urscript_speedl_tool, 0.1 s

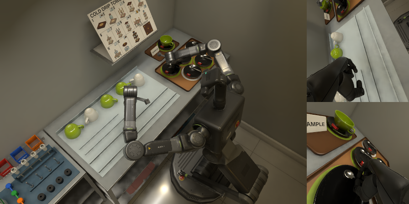R 178 1267 1254, 8 100 2, 51 -6 86, 0, tips 17 37 107, 19 54 109, 6 43 74, -10 40 66, -21 39 60. L -145 1128 725, -32 87 -37, -21 -44 -87, 13, tips 17 -27 107, 17 -67 108, 6 -43 74, -10 -40 66, -21 -39 60. Base. Camera 1284, 0 81 58, 100 0 0

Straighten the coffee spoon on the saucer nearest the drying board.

speedl(in_tool([-0.001, 0.008, -0.074, 0.00, 0.00, 0.00]), a=5) # right
rq_move(255) # right
set_thumb([0.000, 0.000, 0.000]) # right
set_index([0.000, 0.000, 0.000]) # right
set_middle([0.000, -0.001, -0.016]) # right
set_ring([0.000, 0.000, -0.015]) # right
set_little([-0.001, 0.000, -0.010]) # right
speedl(in_tool([-0.003, -0.003, 0.002, 0.00, 0.00, 0.00]), a=5) # left
rq_move(220) # left
set_thumb([0.000, 0.000, 0.000]) # left
set_index([0.000, 0.000, 0.000]) # left
set_middle([0.000, 0.000, 0.000]) # left
set_ring([0.000, 0.000, 0.000]) # left
set_little([0.000, 0.000, 0.000]) # left
set_base([0.000, 0.000, 0.00])
